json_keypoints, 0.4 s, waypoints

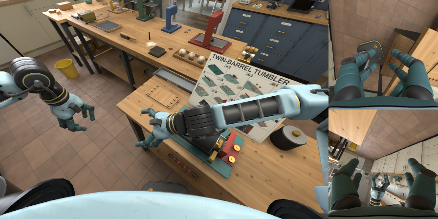R 320 91 180, 18 72 -67, -97 1 -25, 104, tips 19 -60 131, 19 60 131, -19 60 131, -19 -61 131. L 334 337 175, 0 0 -100, 96 -27 0, 30, tips 19 23 131, 19 -23 131, -19 -23 131, -19 23 131. Base. Camera 126 6 581, 58 4 -81, 8 -100 0
{"right": {"points": [298.6, 4.8, 260.9, 380.4, 90.8, 196.3, 260.4, 91.7, 164.7], "thumb": [18.7, -60.1, 131.2], "index": [18.6, 60.2, 131.0], "middle": [-18.6, 59.6, 131.2], "ring": [-18.6, -60.5, 131.0]}, "left": {"points": [334.4, 337.0, 295.3, 358.6, 330.1, 175.3, 310.1, 343.5, 175.3], "thumb": [18.7, 23.1, 130.9], "index": [18.6, -23.5, 130.9], "middle": [-18.6, -23.0, 130.9], "ring": [-18.6, 23.0, 131.0]}, "base": [0.0, 0.0, 0.000]}

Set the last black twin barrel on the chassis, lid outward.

{"right": {"points": [317.0, -27.3, 298.1, 400.6, 59.5, 237.2, 286.2, 48.5, 190.7], "thumb": [18.7, -61.1, 131.2], "index": [18.6, 60.6, 131.2], "middle": [-18.6, 60.6, 131.2], "ring": [-18.6, -60.6, 131.0]}, "left": {"points": [333.4, 338.4, 295.0, 357.6, 331.5, 175.0, 309.2, 345.0, 175.0], "thumb": [18.8, 22.7, 130.8], "middle": [-18.6, -23.3, 130.9], "ring": [-18.6, 22.5, 130.6]}}
